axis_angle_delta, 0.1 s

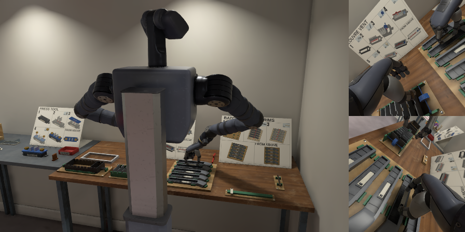R 482 -54 45, 0 0 -100, 1 100 0, 28, tips 15 17 125, 15 76 125, 6 43 70, -10 41 63, -22 39 57. L 380 150 124, 0 0 -100, -100 4 0, 44, tips 15 -18 124, 21 -76 125, 4 -76 125, -13 -77 122, -28 -79 109. Base. Camera -929 -317 705, 94 24 -25, 25 -97 -2

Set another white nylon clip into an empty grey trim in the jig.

right position: 0.1 -0.1 -0.2; rotation: -0.33 -0.74 0.59 0.1; gripper: 1.3; thumb: 0.0 0.4 0.0; index: 0.0 -0.4 -0.1; middle: 0.0 0.0 0.1; ring: 0.0 0.0 0.0; little: 0.0 0.0 0.0
left position: 0.0 0.0 0.0; gripper: 4.4; thumb: 0.0 0.0 0.0; index: 0.0 0.0 0.0; middle: 0.0 0.0 0.0; ring: 0.0 -0.1 0.0; little: 0.0 0.0 0.0
base: 0.0 0.0 0.0
